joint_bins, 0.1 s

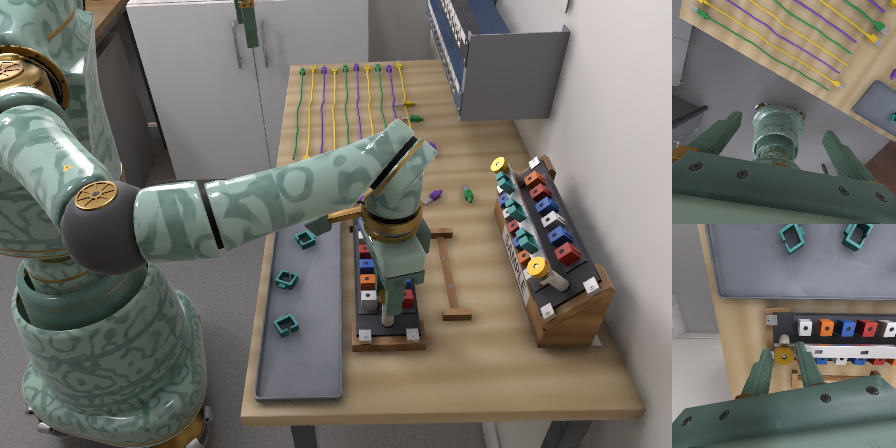R joints 101 70 -83 75 126 -114 45, 531 -531 82, -1 0 -100, 4 100 0, 32. L joints 136 21 -99 101 -94 106 -136, 457 48 228, 0 0 -100, 0 -100 0, 110. Torso joints 205. Camera 360 -968 625, 18 72 -67, 96 -27 -4

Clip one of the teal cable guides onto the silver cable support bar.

131 127 128 127 130 124 130 74 128 128 128 128 128 128 128 255 128
